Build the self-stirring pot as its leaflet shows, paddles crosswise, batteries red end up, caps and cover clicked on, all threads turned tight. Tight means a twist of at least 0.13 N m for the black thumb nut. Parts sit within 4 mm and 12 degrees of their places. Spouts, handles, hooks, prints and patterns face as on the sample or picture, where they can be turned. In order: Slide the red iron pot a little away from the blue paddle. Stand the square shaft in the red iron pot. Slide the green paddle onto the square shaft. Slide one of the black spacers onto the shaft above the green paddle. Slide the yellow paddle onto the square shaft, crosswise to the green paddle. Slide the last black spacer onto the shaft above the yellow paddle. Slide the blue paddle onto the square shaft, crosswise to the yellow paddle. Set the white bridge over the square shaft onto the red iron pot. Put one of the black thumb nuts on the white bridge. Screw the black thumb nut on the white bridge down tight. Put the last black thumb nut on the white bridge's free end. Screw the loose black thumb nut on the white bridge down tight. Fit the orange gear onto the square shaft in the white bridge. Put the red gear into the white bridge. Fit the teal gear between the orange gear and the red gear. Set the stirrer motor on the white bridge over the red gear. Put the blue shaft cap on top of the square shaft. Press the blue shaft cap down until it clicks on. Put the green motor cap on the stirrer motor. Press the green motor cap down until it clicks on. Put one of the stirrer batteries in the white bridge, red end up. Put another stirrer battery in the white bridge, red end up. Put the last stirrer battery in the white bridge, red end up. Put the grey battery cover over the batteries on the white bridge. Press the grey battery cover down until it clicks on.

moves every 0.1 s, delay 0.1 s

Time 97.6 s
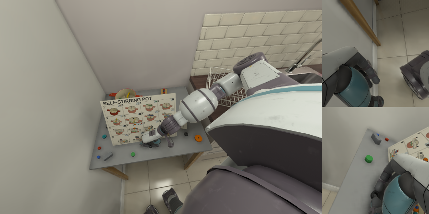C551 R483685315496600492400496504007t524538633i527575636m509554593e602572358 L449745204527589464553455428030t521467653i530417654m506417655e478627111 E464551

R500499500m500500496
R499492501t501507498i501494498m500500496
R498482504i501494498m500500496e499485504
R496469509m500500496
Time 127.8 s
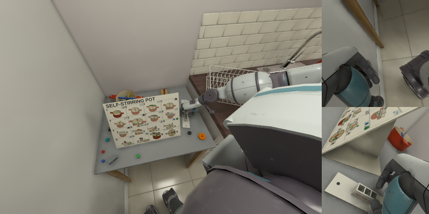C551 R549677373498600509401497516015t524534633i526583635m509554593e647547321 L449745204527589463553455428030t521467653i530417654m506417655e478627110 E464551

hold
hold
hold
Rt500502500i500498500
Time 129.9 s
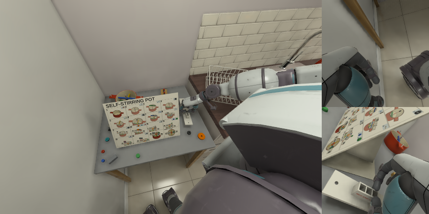C551 R549665374498600509401496516004t525539633i532573636m509554581e651545316 L449745205527589464553455428030t521467653i530417654m506417655e477628111 E464551

R475462526499504500500t502520490m500502499
R465474536499508500500
R462484540500513500500
R461491540500516500500
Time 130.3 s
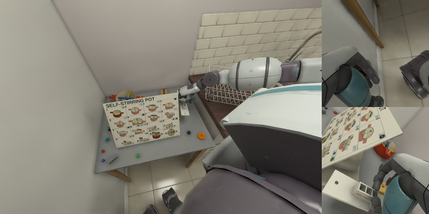C551 R540649383498600509402497522004t525539633i532573636m509556579e649544319 L449745205527589464553455428030t521467653i530417654m506417655e477628111 E464551

R461494539501518500500t503519490
R462495537501519500500
R462496533501519500500
R461496528501519500500
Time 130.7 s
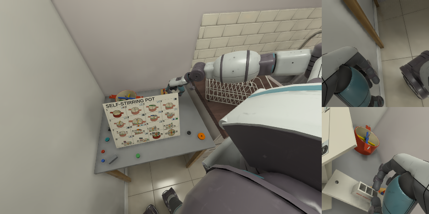C551 R524647399501600508411497545005t525539633i532573636m509556579e638547333 L449745205527589463553455428030t521467653i530417654m506417655e477628111 E464551

R459496523501519500500
R458496517502519500500e466505531
R458496512502519500500
R457496507501518500500t503519490i498481488
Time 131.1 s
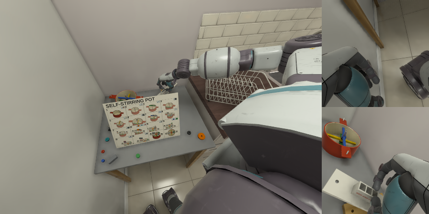C551 R508645409503600507426497568005t525539633i532573636m509556579e625549346 L449745205527589463553455428030t521467653i530417654m506417655e477628111 E464551

R457495504501518500500
R457498502501519499500
R456498500501519499500
R455498498501519499500e448507526
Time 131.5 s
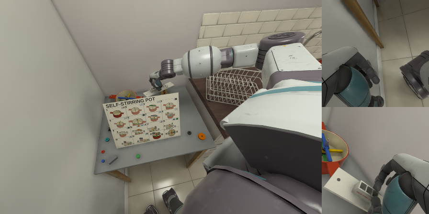C551 R491643411505600507447497585005t525539633i530573636m509556579e609552358 L449745204527589463553455428030t521467653i530417654m506417655e478627110 E464551

R455497497501519500500e446506524
R454497498500519499500e443507522
R453498497500518499500e439509519
R450497497500518499500t504520490i501481488e435508516
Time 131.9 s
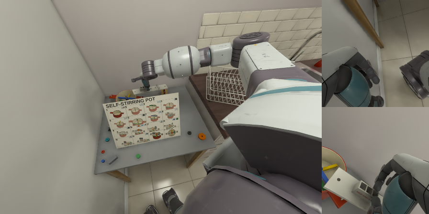C551 R473641411506600505472496596005t525539633i530573636m509556579e588555367 L449745204527589463553455428030t521467653i530417654m506417655e478627110 E464551

R448496498501519499500e432507513
R445497497500518499500e428508510
R443497497500517499500i504482489e426508506
R442496497500515499500e427507501
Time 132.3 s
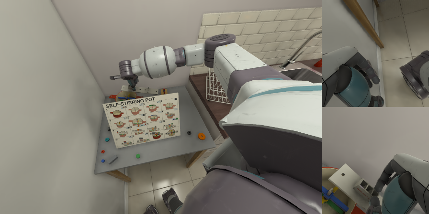C551 R452640411507600503498497600005t527539634i527573635m509556579e560558373 L449745204527589463553455428030t521467653i530417654m506417655e478627110 E464551

R443498498501512499500e430507496
R450506497501507499500e440509493
R460514498e454510493
R477519499e473510494
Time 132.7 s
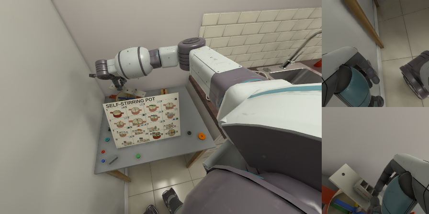C551 R429640410509600502515497599005t527539634i527573635m509556579e533562372 L449745205527589463553455428030t521467653i530417654m506417655e478627111 E464551

R492518500e489509497
R501511500
hold
hold
